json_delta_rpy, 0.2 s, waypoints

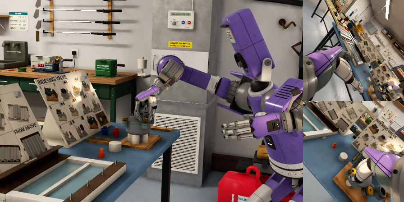R 552 -148 1004, 0 0 -100, 90 -43 0, 11, tips 14 27 124, 15 63 125, 7 45 63, -10 43 56. L 421 284 1082, 33 -93 -18, -92 -36 17, 96, tips 15 12 123, 21 -106 124, 4 -106 125, -13 -107 122. Base. Camera 1173 1318 1373, -40 -90 -18, -92 40 3

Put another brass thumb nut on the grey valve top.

{"right": {"position": {"x": -0.8, "y": 1.2, "z": -1.0}, "rotation": {"roll": 0.0, "pitch": 0.0, "yaw": -4.0}, "grip": 0.00, "thumb": {"thumb_x": 2.6, "thumb_y": 7.3, "thumb_z": -1.8}, "index": {"index_x": 1.3, "index_y": -7.0, "index_z": -2.2}, "middle": {"middle_x": -0.1, "middle_y": -0.5, "middle_z": 0.3}, "ring": {"ring_x": 0.0, "ring_y": -0.4, "ring_z": 0.3}}, "left": {"position": {"x": -0.1, "y": -0.1, "z": -0.4}, "rotation": {"roll": 0.0, "pitch": 0.1, "yaw": 0.0}}, "base": {"forward": 0.3, "left": 0.1, "turn_left": 0.0}}
